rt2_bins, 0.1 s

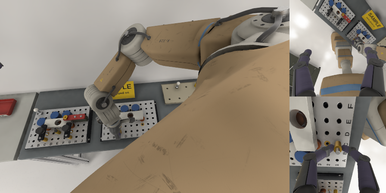R 277 -107 52, 0 0 -100, -73 68 0, 15, tips 0 -16 146, 0 16 146. L 402 78 527, 0 0 -100, 0 -100 0, 126, tips 0 75 146, 0 -74 147. Base. Head -49 60. Camera 60 -50 722, 33 -38 -87, -75 -66 0

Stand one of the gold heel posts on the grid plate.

0 128 128 128 128 128 128 229 128 126 129 128 132 129 128 128 128 128 128 128 0 128 128 128 128 128 128 128 128 128 128 128
